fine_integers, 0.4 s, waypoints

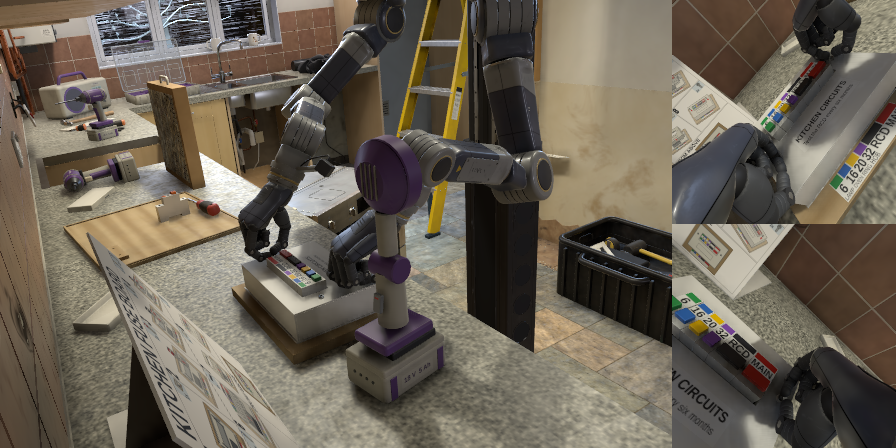R 571 124 975, 0 0 -100, 99 15 0, 0, tips 14 38 105, 20 54 107, 6 45 70, -10 41 62, -21 40 56. L 498 322 971, 0 0 -100, -94 33 -1, 0, tips 18 -40 104, 19 -53 104, 7 -44 70, -10 -41 62, -21 -40 56. Base. Camera 868 1016 1402, -41 -83 -37, -87 48 -10
57087,12412,97501,20435,23810,25,0,1376,3776,10507,1960,5448,10713,636,4460,7010,-978,4081,6243,-2139,4027,5613,49821,32227,97072,-18217,25583,-92,0,1769,-4027,10394,1945,-5293,10434,672,-4356,6963,-993,-4132,6168,-2098,-4019,5594,0,0,0

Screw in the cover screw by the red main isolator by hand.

56906,12805,97400,20393,23873,26,338,1857,3455,10412,1776,6103,10735,636,4458,6929,-982,4081,6259,-2072,4036,5530,49720,32195,96295,-18232,25671,-9,0,1769,-3895,10576,1845,-5504,10722,665,-4364,6896,-998,-4126,6121,-2065,-4035,5551,4,-12,3
